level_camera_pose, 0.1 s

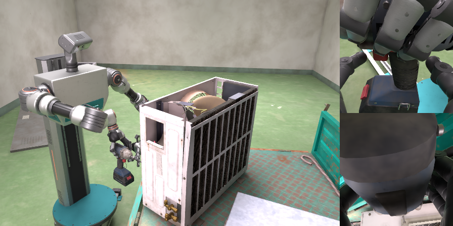R -268 844 1380, 34 92 -21, 66 -7 74, 57, tips 0 -40 145, 23 29 147, 0 34 147, -23 33 147. L -263 886 1402, -64 17 -75, -76 -1 65, 76, tips 0 48 145, 23 -103 129, 0 -46 146, -23 -103 129. Base. Camera 1583, 0 39 92, 100 -1 0
R433711595534592479566493574057t500500500i500500500m500500500r500500500 L434722600436517425424499565076t500500500i500500500m500500500r500500500 B500500500

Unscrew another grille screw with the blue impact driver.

R433710595533592479567493574042t500535490i500485496m500481496r500482496 L438720606436517425424499565076t500500499m500499500r500500499
